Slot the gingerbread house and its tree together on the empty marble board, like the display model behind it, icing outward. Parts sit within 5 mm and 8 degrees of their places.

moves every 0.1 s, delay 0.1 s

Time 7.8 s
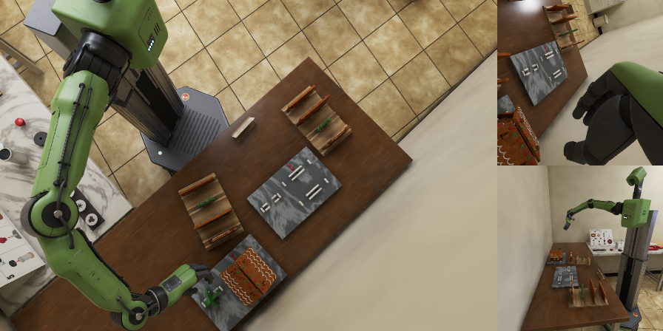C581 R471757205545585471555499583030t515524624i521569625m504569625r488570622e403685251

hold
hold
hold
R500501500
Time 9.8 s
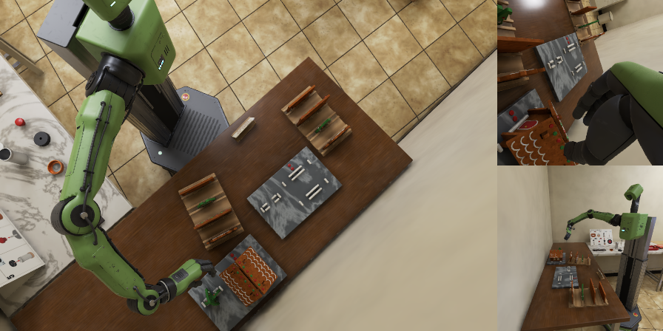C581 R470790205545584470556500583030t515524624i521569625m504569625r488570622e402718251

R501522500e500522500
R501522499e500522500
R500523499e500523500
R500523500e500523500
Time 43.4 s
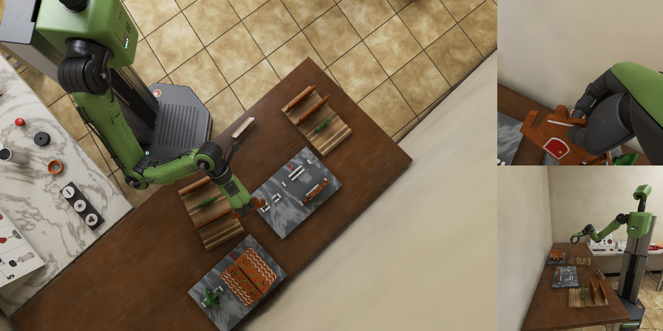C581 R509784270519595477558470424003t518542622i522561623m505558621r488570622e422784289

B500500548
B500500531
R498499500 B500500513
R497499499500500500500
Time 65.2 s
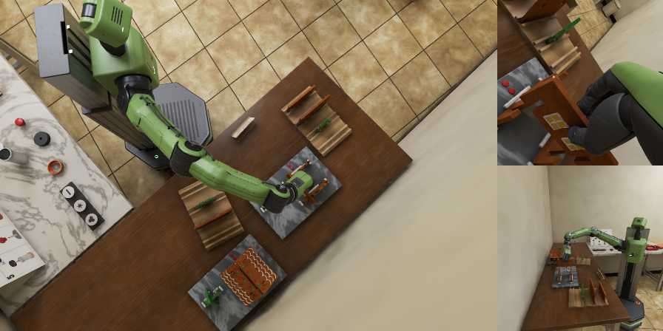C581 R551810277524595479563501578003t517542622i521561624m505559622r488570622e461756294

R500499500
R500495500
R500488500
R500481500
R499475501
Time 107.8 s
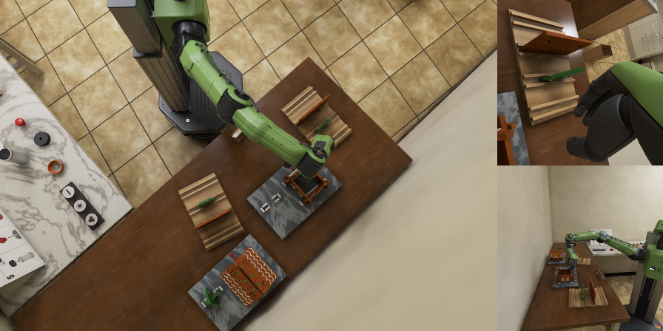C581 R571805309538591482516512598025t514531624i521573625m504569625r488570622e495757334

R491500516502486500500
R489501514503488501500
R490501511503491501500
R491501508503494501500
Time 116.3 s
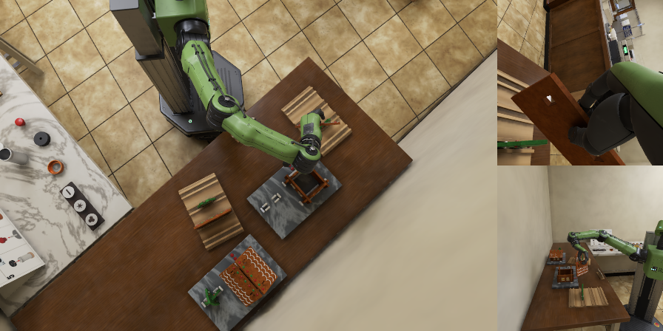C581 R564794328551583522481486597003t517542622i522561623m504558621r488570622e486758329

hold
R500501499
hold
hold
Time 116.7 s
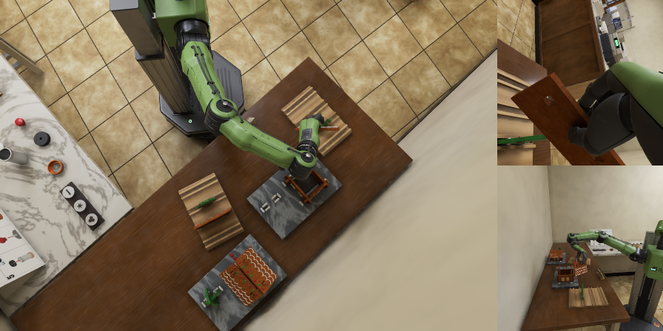C581 R563795326552582523485483597003t517542622i522561623m504558621r488570622e485760327

B500500502
B500500511
B500500527
R501499502 B500500539
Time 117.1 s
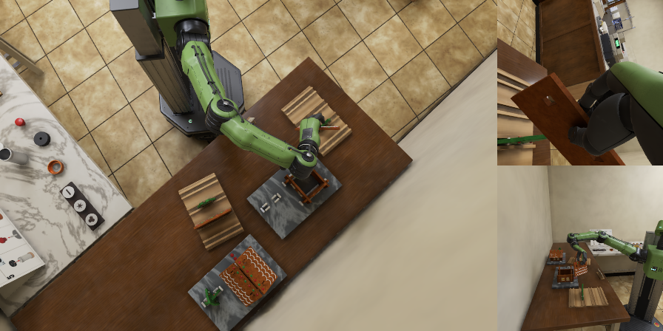C581 R565795328552582524483483597003t517542622i522561623m504558621r488570622e488760329

B500500538
B500500523
hold
R498499498
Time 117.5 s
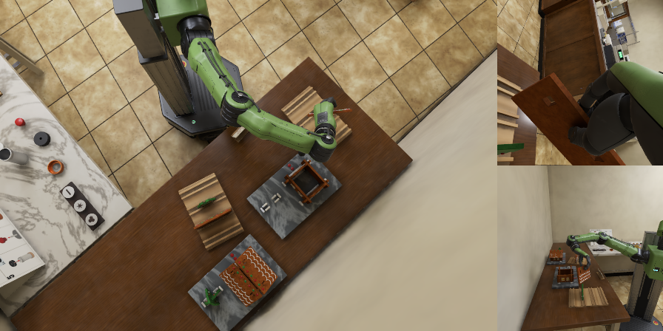C581 R576795341549582528475483595003t517542622i522561623m504558621r488570622e497760334

hold
hold
hold
hold
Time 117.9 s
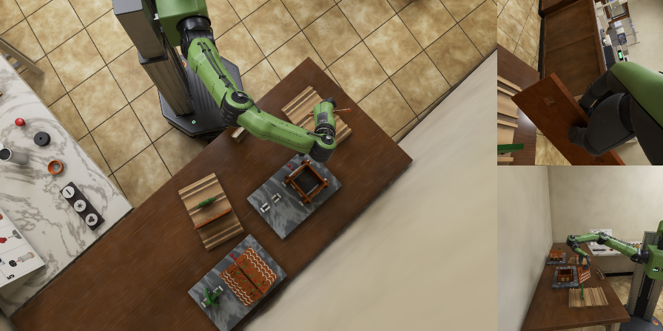C581 R575795340550582528475483595003t517542622i522561623m504558621r488570622e496760333

R499502496502502500500
R498504491504505500500
R498505486507508500500
R499504483508510500500
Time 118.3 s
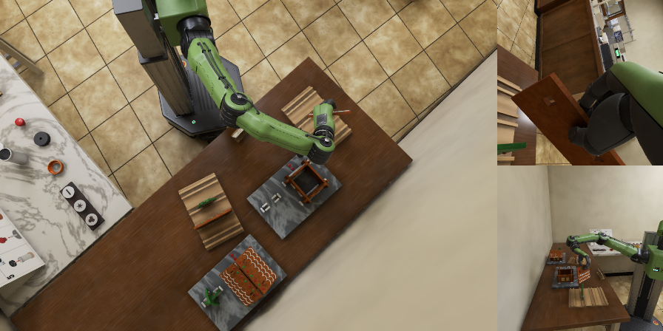C581 R574796337551581529479479596003t517542622i522561623m504558621r488570622e495764331

R499504481508511500500
R499503480508511500500
R500502479508512500500
R500502477509513500500
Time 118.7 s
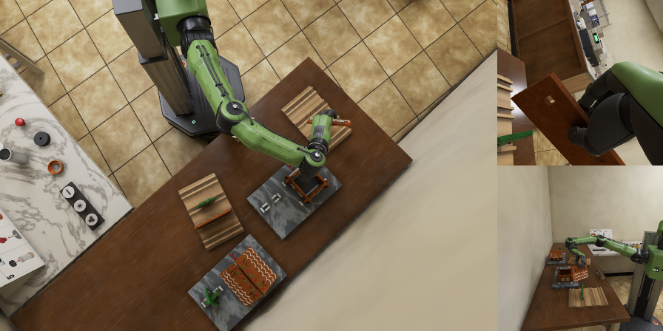C581 R574798329555578530494467594003t517542622i522561623m504558621r488570622e491770327

R499501474510514500500
R498502471510515501500
R498502469511516501500
R497503468512516500500
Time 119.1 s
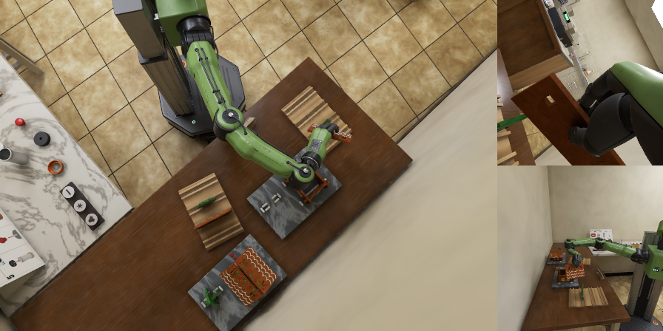C581 R574799318561574529514454588003t517542622i522561623m504558621r488570622e489777324

R496504468512515500500
R495506468512515501500
R493509468512515501500
R492513468511514501500
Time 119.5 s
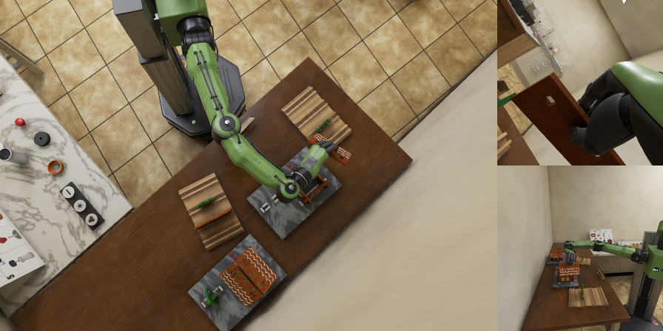C581 R573800306566570528530441575003t517542622i522561623m504558621r488570622e487783323

R490519473508511500500
R490524479505508500500
R492523488503504500500
R494519494
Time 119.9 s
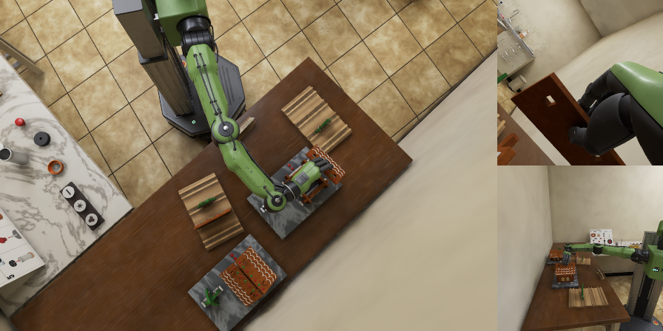C581 R569809293570567526543432560003t517542622i522561623m504558621r488570622e485793321

R497511498
hold
hold
hold
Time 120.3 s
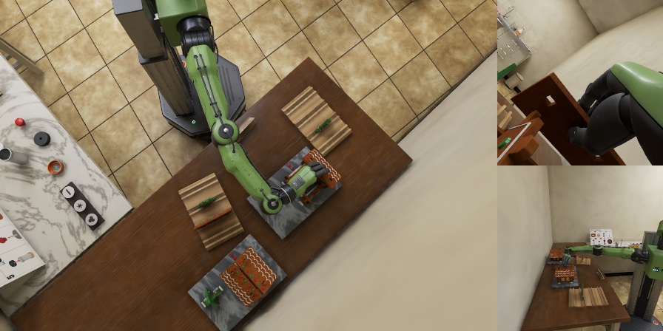C581 R568813292570566525543432559003t517542622i522561623m504558621r488570622e485794321

R498502499500500501500
R496504497
R495506496500501500500
R496506496
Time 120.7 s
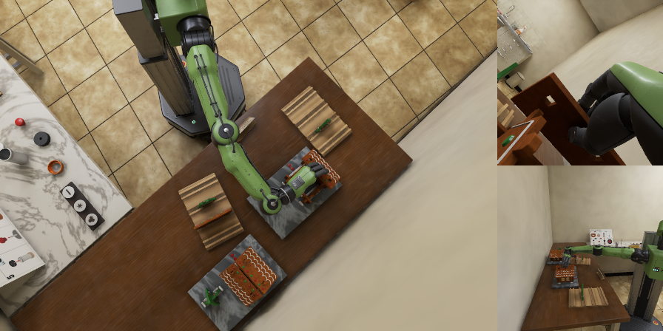C581 R567814292570567525544432559003t517542622i522561623m504558621r488570622e485795321

R496507497
R495506497500501501500
R495506497
R495506497500501501500
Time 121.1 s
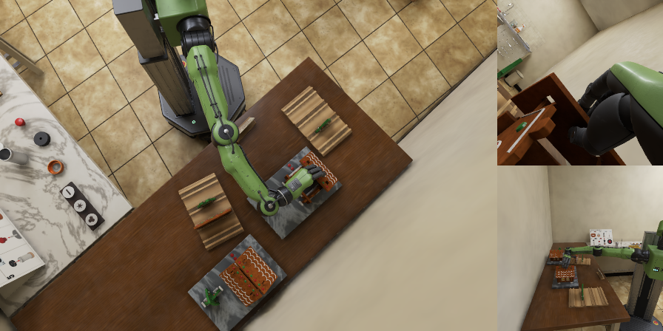C581 R565817290570567524545432559003t517542622i522561623m504558621r488570622e485797321

R495506497500501501500
R496505497501501501500
hold
hold
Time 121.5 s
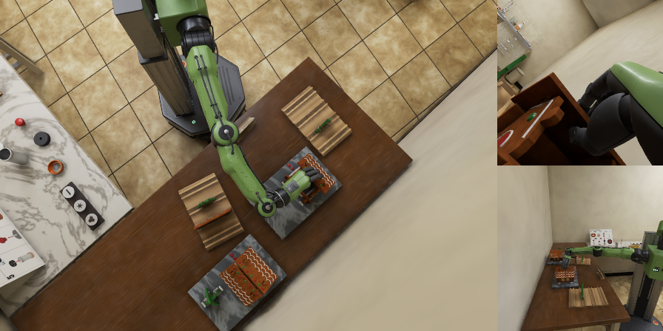C581 R563820289569568524546433557003t517542622i522561623m504559621r488570622e485798321

hold
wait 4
Rt497490502i499503500m500504500
Rt498490501m501504499
Rt499489501
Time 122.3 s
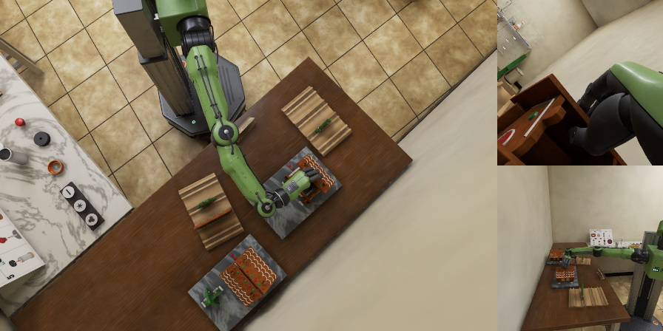C581 R563820289569568524546432557007t516539623i522562623m504560621r488570622e485798321

Rt499490501i499503500m501504500
Rt498492501i500505501m500507503
Rt498497501i500507502m499506503
Rt498501500m499503502
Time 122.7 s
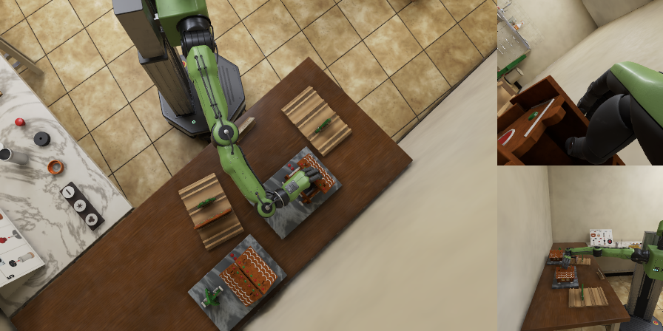C581 R563820289569568524546432557025t514527624i521567623m505566622r488570622e485798321

Rt499503499i500504501m499500501
Rt500503500m500500502
Rt500502500
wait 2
R494493497t502492500m500504500r500503500
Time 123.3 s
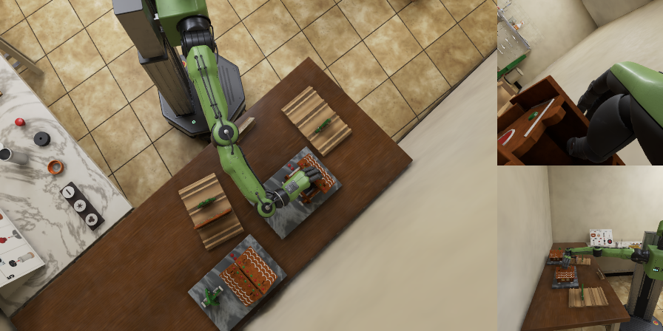C581 R563820289569568524546432557025t513530624i521572625m504568625r488570622e485798321

R487486495500499500500t502491500
R481480494500498500500
R481479495499498500500
R492478496495499497500
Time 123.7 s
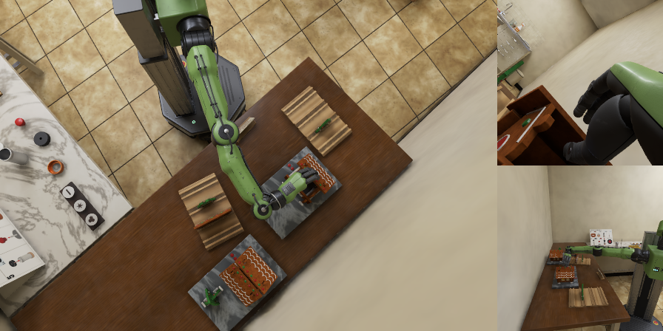C581 R557814286569568525545432558035t515522624i521572625m504572625r488573622e485794321

R505479496491500494500
R514481493487503492500
R518485488486506491500
R519487483485509491500
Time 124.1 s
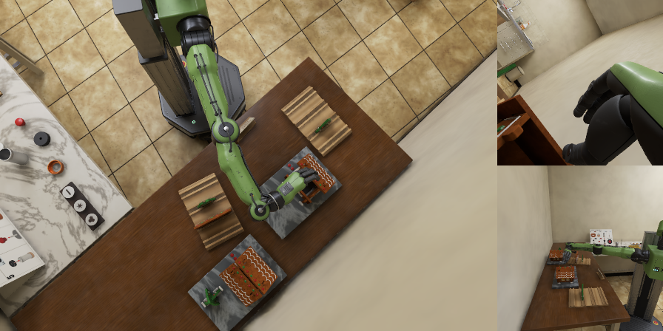C581 R559806284574565516541437565036t515521624i521572625m504572625r488573622e486791322

R519489480485511492500
R519490479486512493500
R518491478486512494500
R517493476486513495500
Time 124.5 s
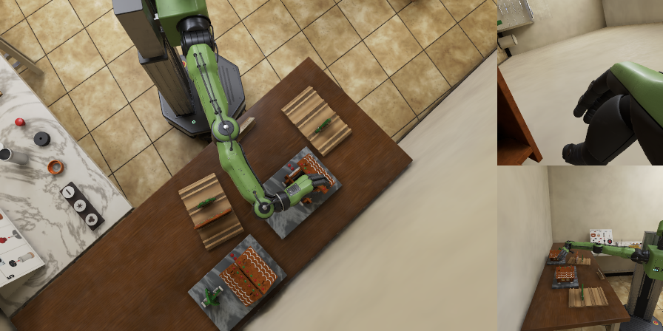C581 R567801275582557492544446572036t515521624i521572625m504572625r488573622e486788322

R516495475486514496500
R515498474487515498500
R514501473488516499500
R511504472490517499500
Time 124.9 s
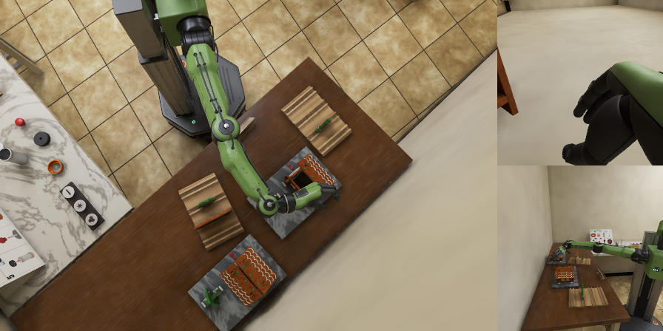C581 R574799264580549466556458571036t515521624i521572625m504572625r488573622e486787322

R509508472491517500500
R507514472492518502500
R504519473494519503500
R501525474497519503500
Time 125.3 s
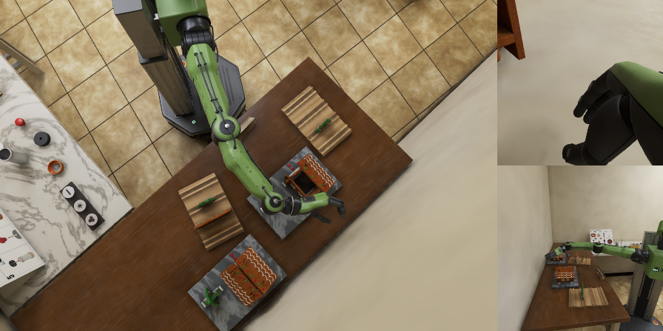C581 R578803250566542438575468558036t515521624i521572625m504572625r488573622e486788322

R497531476500519503500
R494536480502519504500
R491538483504518504500
R490535488505515502500
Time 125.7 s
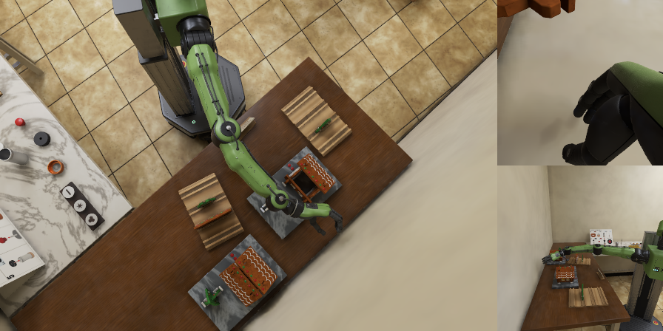C581 R575817240544546423589473535036t515521624i521572625m504572625r488573622e486793322

R490531492505512501500
R491526494504509501500
R493518497503507501500
R496510499
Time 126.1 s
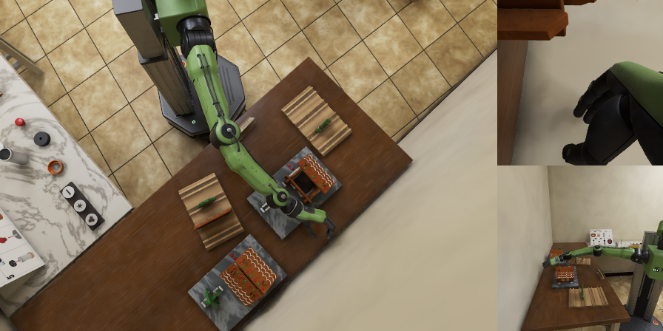C581 R571830236531552420594473518036t515521624i521572625m504572625r488573622e485796321

hold
hold
hold
hold
R500499500
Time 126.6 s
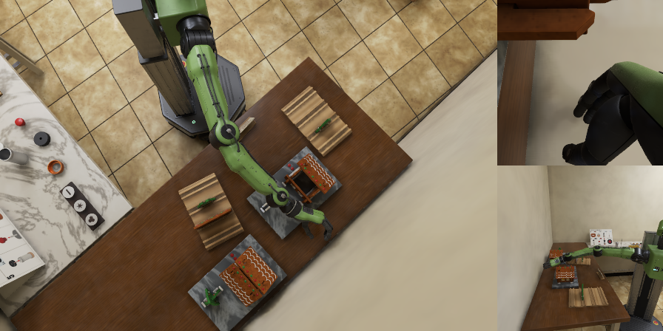C581 R570831236529552420595473516036t515521624i521572625m504572625r488573622e485796321

R500498500
R500495500
R500490500e500491500
R500485500e500485500
R499480501e500481500
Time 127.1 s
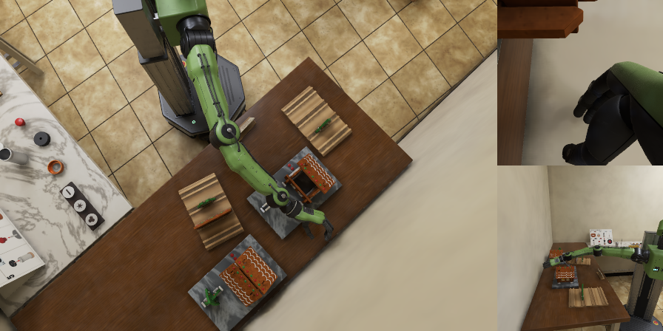C581 R570829236529553420595473516036t515521624i521572625m504572625r488573622e485795321

R499478501e500478500
R500473501e501474500
R500472501e501474500
R499473501e501475500
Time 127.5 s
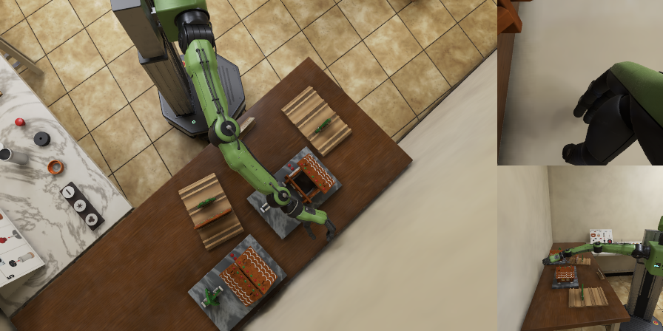C581 R570818236529553420595473516036t515521624i521572625m504572625r488573622e485782321

R499477501e500477500
R499476501e500477500
R500476501e500477500
R499476501e500477500
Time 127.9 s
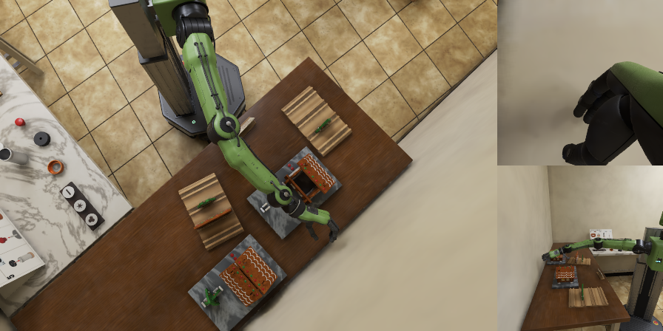C581 R570808235529553420595473516036t515521624i521572625m504572625r488573622e485772321

R499477501e500477500
R499477501e500477500
R500476501e500477500
R500475501e501476500
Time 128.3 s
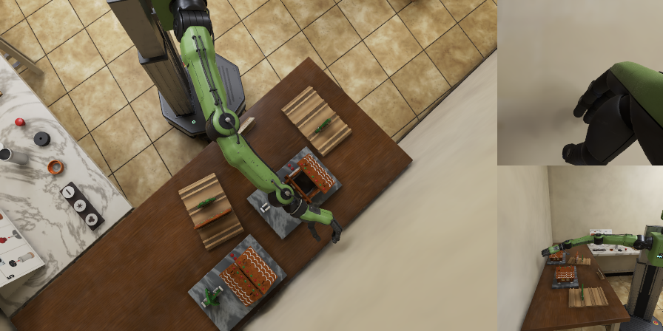C581 R570798235529553420595473516036t515521624i521572625m504572625r488573622e485763321

R500475501e500476500
R499477501e500477500
R499477501e500477500
R499477501e500477500
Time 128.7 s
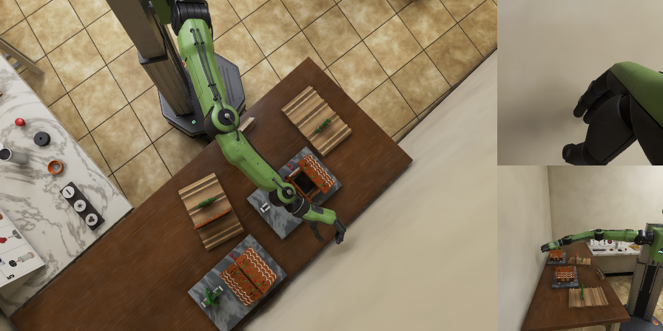C581 R570788236529553420595473516036t515521624i521572625m504572625r488573622e485753321

R500476501e500477500
R500475501e500476500
R499476501e500477500
R499478501e500478500
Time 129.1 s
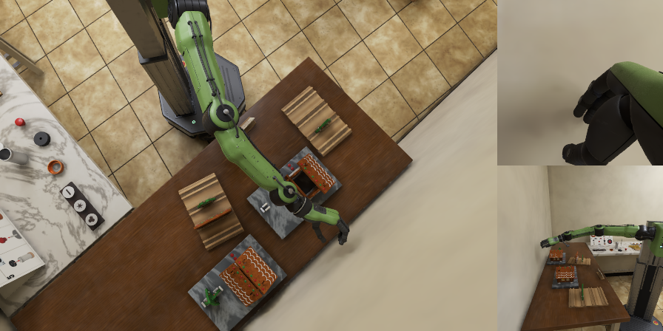C581 R570778236529553420595473516036t515521624i521572625m504572625r488573622e485743321

R499482501e499480500
R500486501e499485500
R500491501e500491500
hold
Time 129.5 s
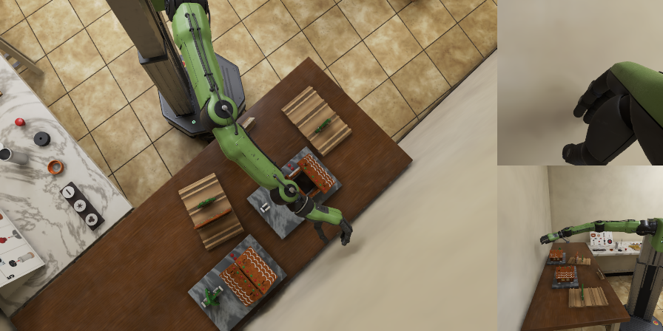C581 R570771236529552420595473516036t515521624i521572625m504572625r488573622e485736321

hold
hold
R498506499499503500500
R496515499498506501500
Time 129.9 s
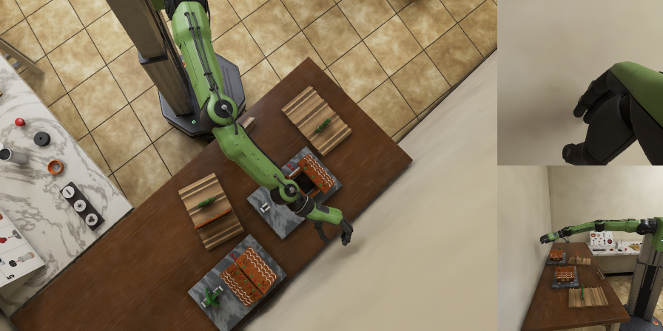C581 R570771236528552420595473516036t515521624i521572625m504572625r488573622e485737321

R494523499498509502500
R491526499498511503500
R486531500497514504500
R482532501496516504500
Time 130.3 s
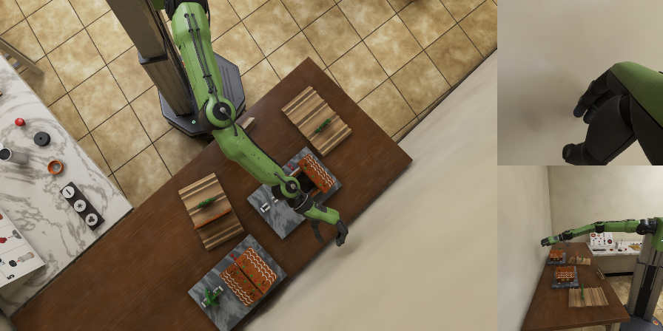C581 R567779235518551416597476505036t515521624i521572625m504572625r488573622e483740321

R478533502497517505500
R475531504497517505500
R472530506497518506500
R470529508497518507500
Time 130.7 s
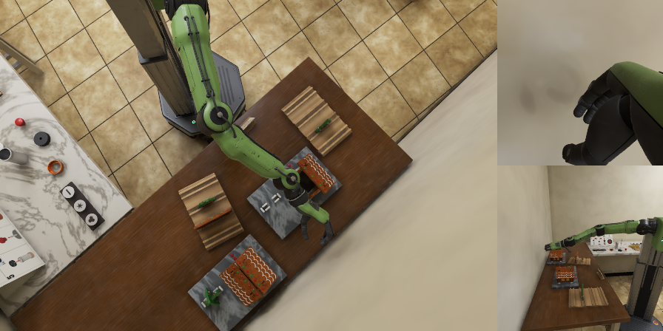C581 R556794236490547412596483480036t515521624i521572625m504572625r488573622e480749321

R468528510498517507500
R467526511498517508500
R466524513498517508500
R466523516499517508500
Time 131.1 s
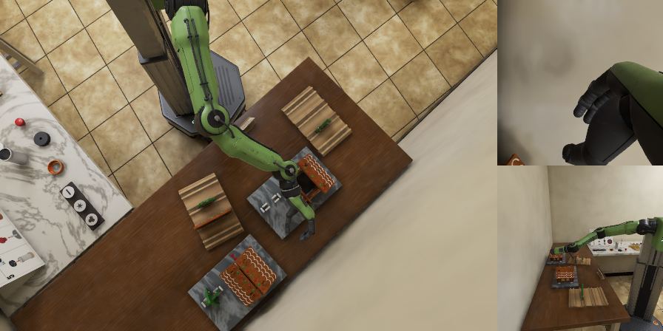C581 R541806240464541416590492457036t515521624i521572625m504572625r488573622e477756323

R465521519499517509500
R464520521499517509500
R464518522499517509500
R463518524500517509500
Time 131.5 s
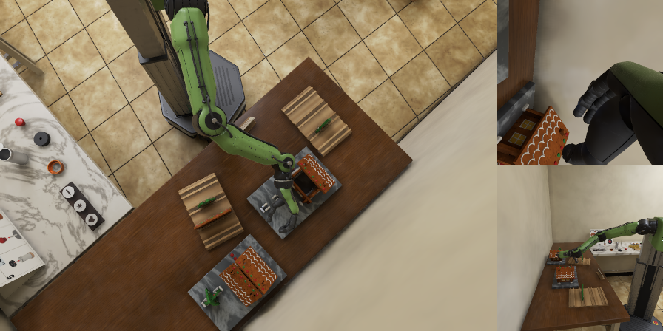C581 R525815249440534427577501437036t515521624i521572625m504572625r488573622e475763324

R463518525500517509500
R462518526501517509500
R464519525501515508500
R466522522502513507500
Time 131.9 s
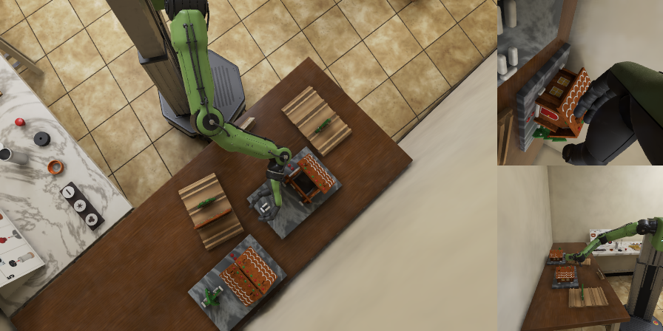C581 R509822260421525445559510420036t515521624i521572625m504572625r488573622e472770327

R472525512503509503500
R480526501503505499500
R485519494
R487511493
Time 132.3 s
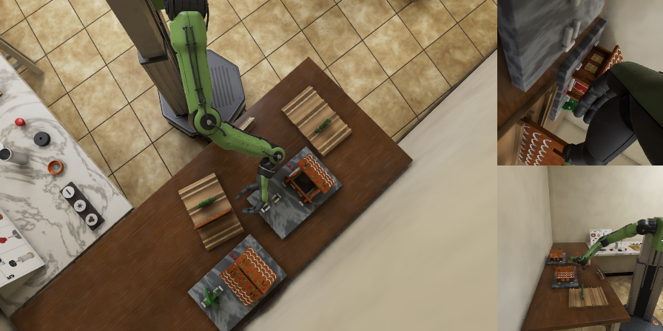C581 R498832264414525454550515415036t515521624i521572625m504572625r488573622e469776330

R491504495
hold
hold
hold
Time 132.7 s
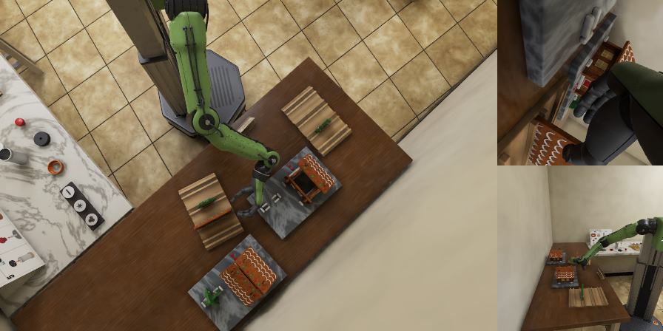C581 R495834262414524454550515415036t515521624i521572625m504572625r488573622e469776330

R494501497499500500500
R487503494498499500500
R484504493498499500500
R487504494
R493503496
